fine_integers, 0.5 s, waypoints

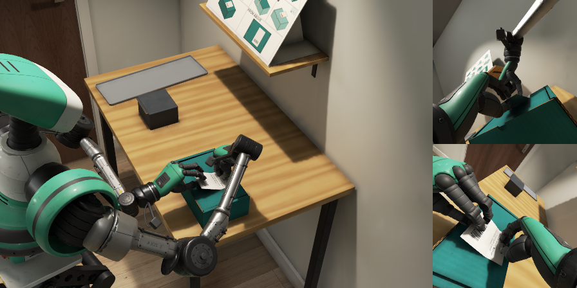R 552 -137 92, 1 1 -100, 25 97 1, 4, tips 16 40 121, 23 58 123, 6 60 123, -10 40 64, -21 39 58. L 473 -121 115, 88 -14 -46, -46 7 -89, 7, tips 15 -35 124, 24 -57 125, 7 -58 125, -10 -42 56, -22 -41 51. Base. Camera -250 -992 1255, 50 56 -66, 75 -66 2
55189,-13665,9237,3947,31076,200,415,1638,3963,12147,2285,5805,12320,592,5950,12309,-964,3973,6433,-2097,3916,5839,47282,-12066,11458,-14528,16934,-10296,749,1532,-3517,12426,2404,-5721,12533,653,-5813,12486,-993,-4245,5639,-2199,-4085,5105,0,0,0

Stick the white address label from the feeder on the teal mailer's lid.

55339,-13671,9185,3950,31067,237,4061,1333,1539,12601,2435,7168,12729,694,7125,12770,-963,3968,6614,-2082,3942,5992,47433,-12092,11378,-14541,16947,-10279,1727,1531,-2921,12426,2412,-6053,12547,654,-6064,12500,-989,-4033,6573,-2133,-3919,5806,-2,-21,-4
